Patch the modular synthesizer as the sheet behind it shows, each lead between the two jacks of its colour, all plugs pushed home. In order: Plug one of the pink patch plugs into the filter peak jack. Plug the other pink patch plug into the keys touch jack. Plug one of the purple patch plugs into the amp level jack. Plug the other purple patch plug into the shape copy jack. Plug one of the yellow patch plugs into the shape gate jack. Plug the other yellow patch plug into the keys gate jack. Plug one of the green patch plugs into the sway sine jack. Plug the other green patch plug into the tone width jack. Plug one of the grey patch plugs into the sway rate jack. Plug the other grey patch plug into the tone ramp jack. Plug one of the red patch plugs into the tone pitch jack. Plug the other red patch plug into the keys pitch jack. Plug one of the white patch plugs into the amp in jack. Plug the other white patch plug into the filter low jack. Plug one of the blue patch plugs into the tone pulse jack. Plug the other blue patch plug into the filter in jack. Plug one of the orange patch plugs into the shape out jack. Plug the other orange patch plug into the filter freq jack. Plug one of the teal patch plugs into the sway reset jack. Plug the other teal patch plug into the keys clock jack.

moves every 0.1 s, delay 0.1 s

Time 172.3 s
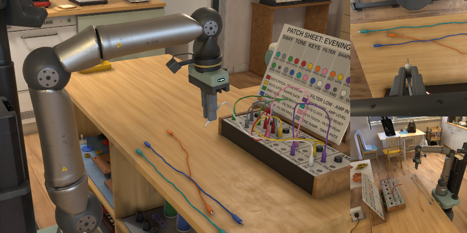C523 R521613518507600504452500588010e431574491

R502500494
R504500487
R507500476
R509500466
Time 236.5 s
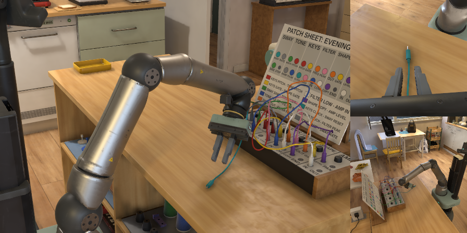C523 R529657543468570437411499545021e479587530

hold
hold
R498502497
R496504493
R493507487
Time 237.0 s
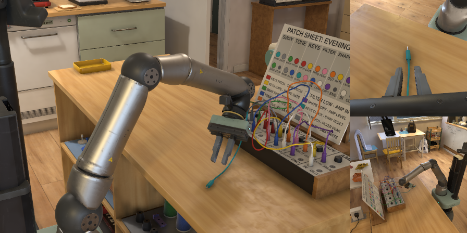C523 R529657542468570437411500545021e478587530

R491510482
R490512480
R490513482
R493512487
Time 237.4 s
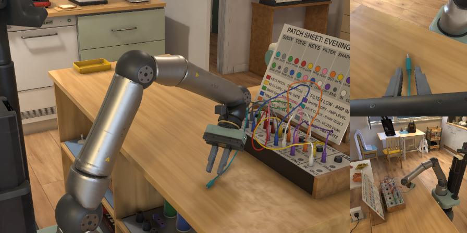C523 R525662535468570437411500545021e475584526

R496511492
R497509496
R498507497
hold
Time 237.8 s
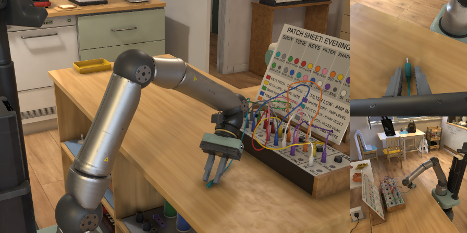C523 R523666531468570437411500545021e474584525

hold
R500502500500500500479
hold
hold
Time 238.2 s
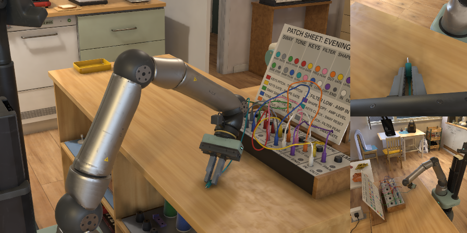C523 R523667531468570437411500545011e474584525

hold
R500500499
R500494499
R500484500
R501469501502502498500
R502458502504504494500
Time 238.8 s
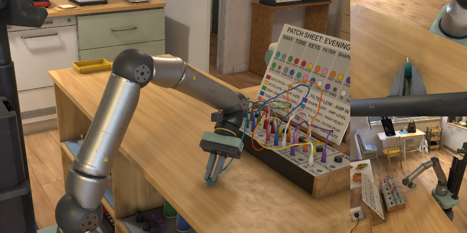C523 R523663531468571437411500545011e473583524

R504453505508507488500
R506454510512510483500
R508456515514511480500
R511460521514512479500
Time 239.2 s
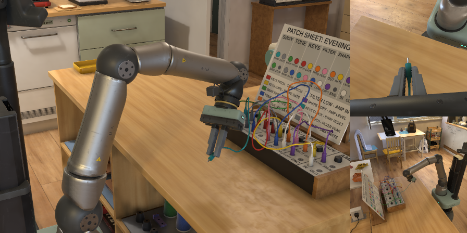C523 R524644534475582449417508555011e464578516

R513467527514512479500
R514472531515512479500
R515477534516513478500
R515481535516513477500
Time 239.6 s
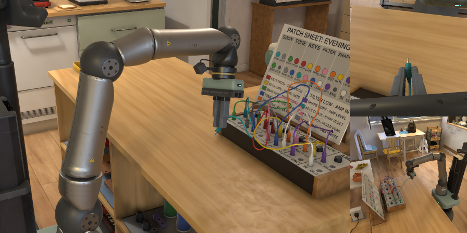C523 R530628545497596472433519572011e457575511

R515483536516513477500
R514484537516513477500
R515488537515512477500
R515493536515512477500
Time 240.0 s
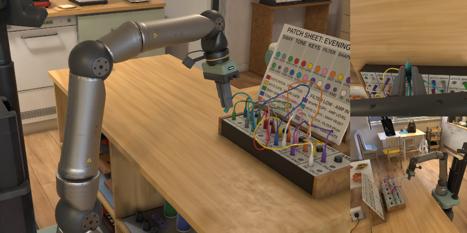C523 R536620561527596493456519588011e451574508

R516505533516513477500
R517517529516513477500
R517533520513511480500
R517546512510508484500
